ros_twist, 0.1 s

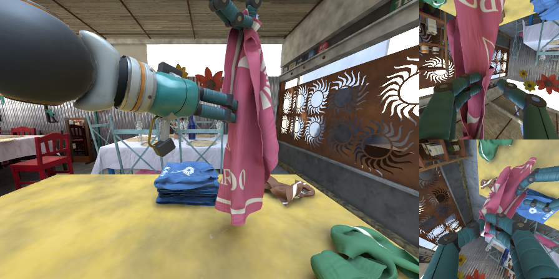R 467 -57 1257, 52 -42 -74, -10 83 -54, 0, tips 0 -12 144, 12 0 144, -12 0 146. L 489 -20 1103, 71 -68 -18, 69 72 0, 27, tips 0 23 146, 12 -22 147, -12 -22 147. Base. Head 0 10. Camera 201 0 1099, 98 0 -17, 0 -100 0

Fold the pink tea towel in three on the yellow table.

right_twist: {linear: {x: 0.000, y: 0.000, z: 0.000}, angular: {x: 0.00, y: 0.00, z: 0.00}}
right_gripper: {position: 0.000}
right_thumb: {thumb_x: 0.000, thumb_y: 0.000, thumb_z: 0.000}
right_index: {index_x: 0.000, index_y: 0.000, index_z: 0.000}
right_middle: {middle_x: 0.000, middle_y: 0.000, middle_z: 0.000}
left_twist: {linear: {x: 0.000, y: 0.000, z: 0.000}, angular: {x: 0.00, y: 0.00, z: 0.00}}
left_gripper: {position: 0.028}
left_thumb: {thumb_x: 0.000, thumb_y: 0.000, thumb_z: 0.000}
left_index: {index_x: 0.000, index_y: 0.000, index_z: 0.000}
left_middle: {middle_x: 0.000, middle_y: 0.000, middle_z: 0.000}
cmd_vel: {linear: {x: 0.000, y: 0.000}, angular: {z: 0.00}}
head: {pan: 0.00, tilt: 0.00}
